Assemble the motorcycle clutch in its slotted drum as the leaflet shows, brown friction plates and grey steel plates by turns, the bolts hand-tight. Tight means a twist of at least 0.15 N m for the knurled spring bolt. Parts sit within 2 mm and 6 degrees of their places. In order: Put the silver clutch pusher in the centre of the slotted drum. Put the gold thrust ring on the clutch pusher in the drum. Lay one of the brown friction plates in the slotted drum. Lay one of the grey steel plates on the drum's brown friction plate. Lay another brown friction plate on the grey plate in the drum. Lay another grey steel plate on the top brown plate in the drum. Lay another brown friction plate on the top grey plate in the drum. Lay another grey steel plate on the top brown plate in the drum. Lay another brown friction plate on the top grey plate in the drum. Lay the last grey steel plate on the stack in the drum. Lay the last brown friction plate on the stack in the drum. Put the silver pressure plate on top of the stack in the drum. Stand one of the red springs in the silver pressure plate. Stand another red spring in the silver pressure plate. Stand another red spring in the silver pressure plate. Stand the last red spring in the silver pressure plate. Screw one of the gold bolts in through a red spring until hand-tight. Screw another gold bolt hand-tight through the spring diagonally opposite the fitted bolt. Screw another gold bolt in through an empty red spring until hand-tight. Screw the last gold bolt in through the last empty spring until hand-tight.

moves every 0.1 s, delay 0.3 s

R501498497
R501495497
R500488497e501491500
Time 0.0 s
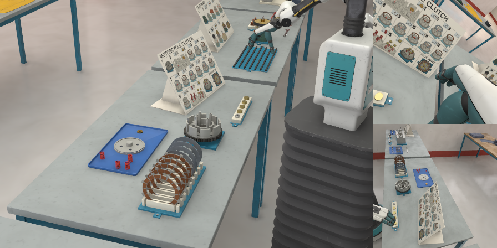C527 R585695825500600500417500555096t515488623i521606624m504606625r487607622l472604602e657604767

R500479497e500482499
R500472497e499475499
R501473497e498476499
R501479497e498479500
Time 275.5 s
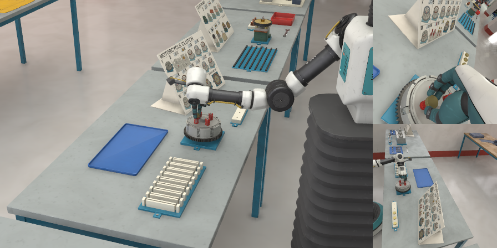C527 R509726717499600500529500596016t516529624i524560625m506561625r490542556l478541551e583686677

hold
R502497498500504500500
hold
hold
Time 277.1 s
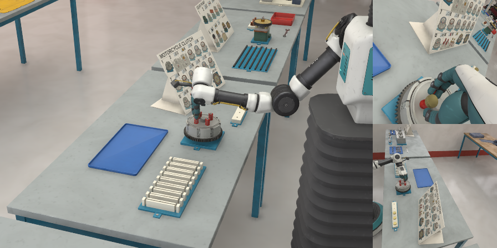C527 R509726716501600499486501599024t516526624i524565626m506566626r490543556l478542551e588691676

R500498499501439501500t499500500i499501500l501499503
R500498498500440500500l501498506
R501498498499441500500r500500502
R501498498499441500500r500500502l500500503
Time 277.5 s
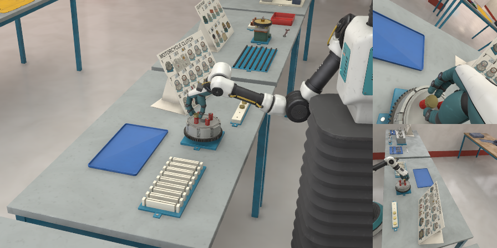C527 R509726716500600500418500557026t516526624i524567626m506567626r490542559l478541553e602700683

R502499499499441500500r500500502l500500502
R501498499499440500500r500500502
R501498500499440499500r500500502
R501497500499440499500r500500502l501500501
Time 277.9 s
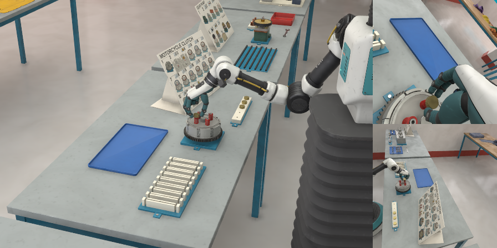C527 R509726716500600501402500481026t515526624i523567626m506567626r490541562l478540558e606699701

R501497499498444499500
R501496499498451499500r500499501
R502497499499457500500r500499501
R502497499500464500500
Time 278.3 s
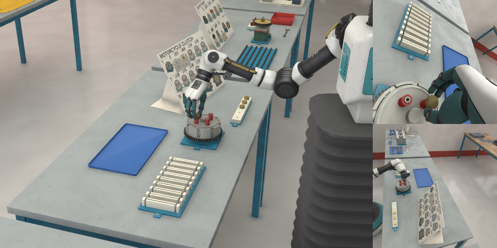C527 R509726716500600502446501416026t515526624i523567626m506567626r490541565l479539559e596689711

R503497498500477500500
hold
hold
hold
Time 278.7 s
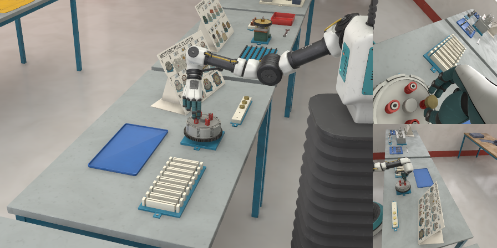C527 R509726716500600500498500400026t515526624i523567626m506567626r490540566l479539560e579674708

R501497499500501500500t500505500i500494500m500494500
R500497499500503500500
R500498499500505500500t500502500i500494500m500494500
R501498498500508500500t500499500i500494500m500498500
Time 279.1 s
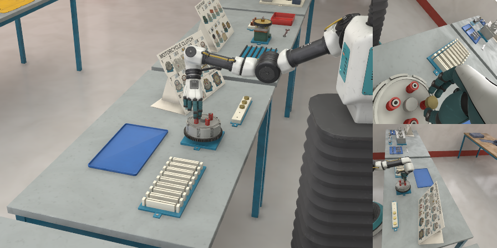C527 R509726716500600500502500400026t515526624i523567626m506567626r490540566l479539560e577671708

R501498498500516500500t500506498i500497499m500497498
R501499499500526500500t501516496i499495498m500494497r500500498l500500498
R501499500500539500500t502524493i498493497m499491496r500500497
R501498499500548500500t503524493i498491497m499490496l501500497
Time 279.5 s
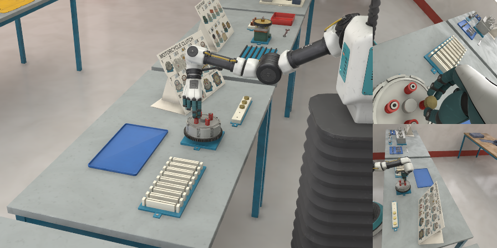C527 R509725716500600500493500400020t515526625i524561626m506562626r490540566l479539560e578673708

R501498498500555500500i498489496m499489495r500500497
R500498497500558501500r500500497l501500498
R500499497500559501500l500500498
R500498498500560501500r500500497l500500498
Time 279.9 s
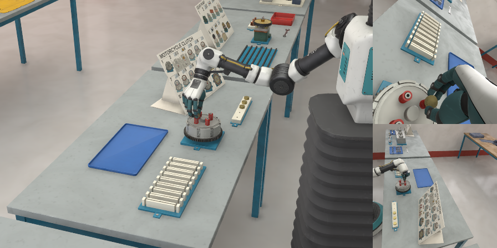C527 R509725716501600500442501418017t515530624i524561626m506562625r490540563l479539557e592686712

R500498498500560500500
R500498498501560500500m500489496r500501497l500500498
R500498499501561500500
R500499499501561500500l500501498
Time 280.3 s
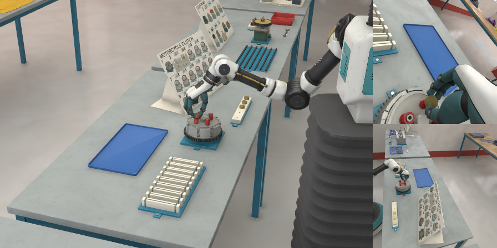C527 R509725716500600499401500484016t514530624i524561625m506562625r490540560l479539555e606698705

R500499499501561499500r499501498
R500498499501560499500
R500499499501560499500
R500499499501560499500r500502499l500501499
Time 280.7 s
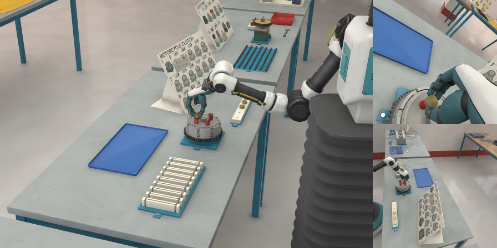C527 R509726716499600499421500561017t514530624i524561625m506562626r490541558l479540553e604701687

R501498499501561499500
R501498499501560499500
R501498498500554499500
R501498498500546499500
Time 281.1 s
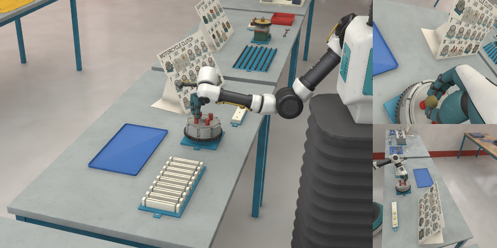C527 R509726716499600499490501599016t514530624i524561625m506562626r490542556l478541551e592694677

R501498498500539499500t505522492
R502498498500529499500
R502498498499515499500
hold
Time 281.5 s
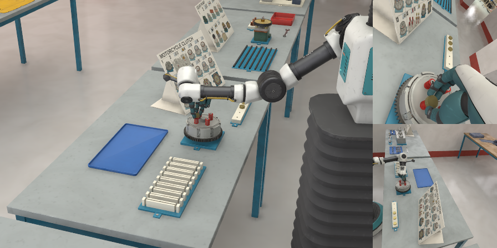C527 R509726717499600500556500583016t514530624i524561625m506562626r490543556l478541551e575678678

hold
Rt504520493
R501498499500499500500t501510497i499495498m500495498
R501498499500496500500t499500500i500501500m500501500
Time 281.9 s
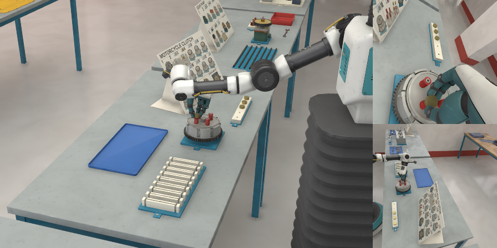C527 R509726716500600500571500570016t515530624i524561625m506562626r490543556l478541551e569668680

R501498499500488500500t499498500i500502500m500503500
R501498499500478500500t500496500i500504500m500504500
R501498499500465500500m500503500
R501498498501455500500t500498500
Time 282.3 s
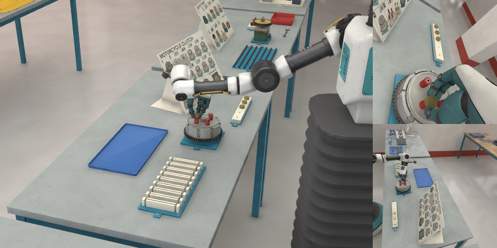C527 R509726716500600500568500573019t516529624i524563625m506563626r490543556l478541551e569669680

R501499498501448500500i500502500m500502500r500498502l500499501
R501499498501444500500t500501500r500497504l500499503
R501498499500442500500m500500499r500498507l501497504
R501498500500441500500r500499506l501499505
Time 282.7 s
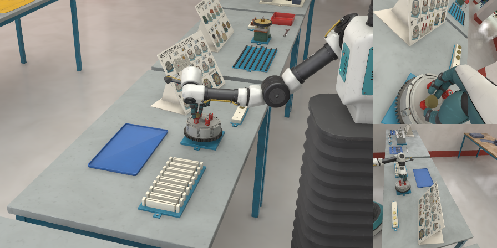C527 R508726716500600500525500597026t515526624i524566625m506567626r490543556l478541551e579683677

R500498499500440501500r500500503
R501499499500440501500r500500502l500500503
R501498498500440501500r500500502
R501498499500440500500l500500502
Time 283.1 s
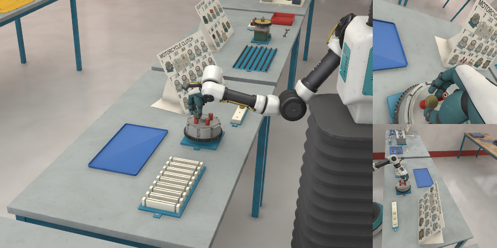C527 R509726716501600500449501586025t515526624i524567625m506567625r490540563l479539556e595696678

R501498498500441500500r500500502
R500498498499441500500
R501498498499440500500
R501498499499440500500
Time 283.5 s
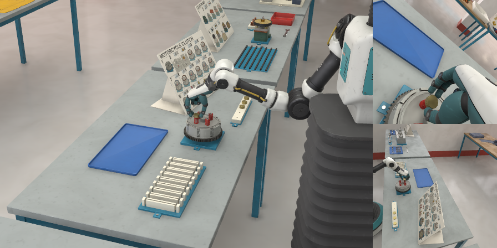C527 R509726716501600501403500522025t515527624i524567625m506567625r490540565l478539559e605701691

R501498500499440500500
R501497500498441499500
R501497500498444499500
R501497499499450499500
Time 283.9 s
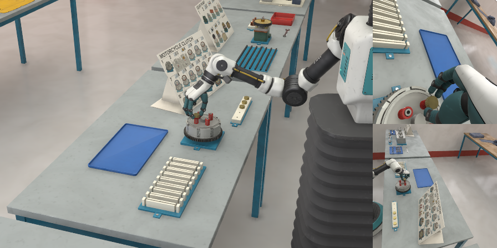C527 R509726716500600502416501445025t515526624i524567625m506567625r490540566l478539559e603695708

R501497498499456500500
R502496498499472500500
hold
hold
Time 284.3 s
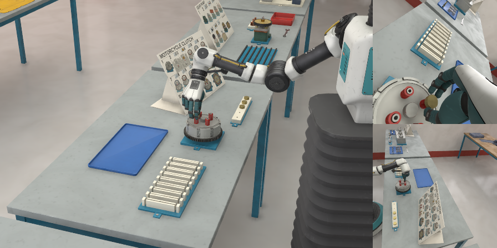C527 R509726716500600501474501404026t515526624i524567625m506567625r490540566l478539559e587682711

Rt499501500
hold
R501498499t500505500i500495500m500496500
R501498499500501500500t500505500
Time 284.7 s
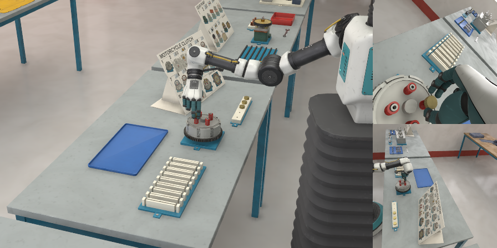C527 R509726716500600500491500400026t515526624i524567625m506567625r490540566l478539559e580675709

R501498499500503500500t500501500i500495500m500496500
R502498498500505500500i500495500m500496501
R502498498500512500500i500494500m500496500
R501499499500521500500i500494500m501500500
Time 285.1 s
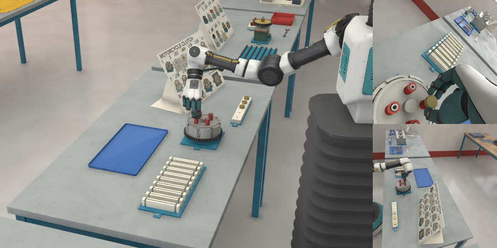C527 R509726716500600500490500401021t515528625i524563625m506563625r490540566l478539559e580675709

R501499500500533500500t501507499i499498499m500498499
R501499500501546500500t502516496i498495498m500494497r500500498l501500498
R501499499501554500500t503523493i498492496m499490496r500500497
R500499498500559501500t503522493i498489496m499488495l501500497
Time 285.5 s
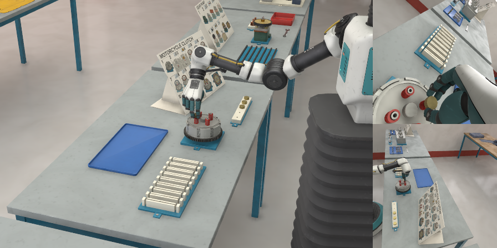C527 R509726716500600500469500405019t514526625i525559626m506562626r490540566l478539559e585680710

R500499498500560501500r500500497
R500498498500560501500r500500497l501500498
R500498499500561500500l500500498
R500498499501561500500r500500497l500500498
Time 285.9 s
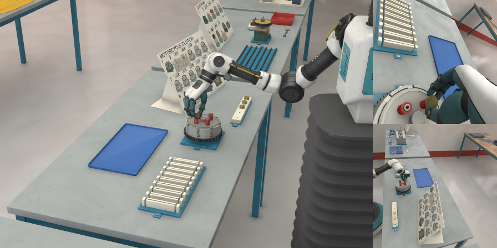C527 R509726716501600500414501449016t515530624i524560625m506562625r490540563l479539557e601693710

R500498499501562500500
R501499499501562500500r500501497l500501498
R501499499501563499500
R501498499501564499500
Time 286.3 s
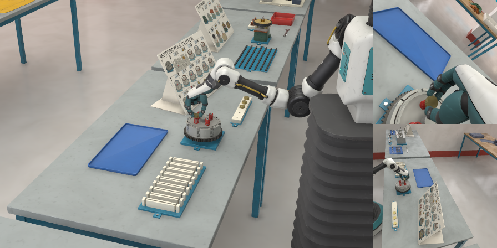C527 R509726716500600499404500528016t515529624i524560625m505561625r490540560l479539554e606701695

R501498499501565499500m500489495r499501498l500501498
R501499499501564499500
R501498498501562499500
R502498498501556499500r500502499l500501500
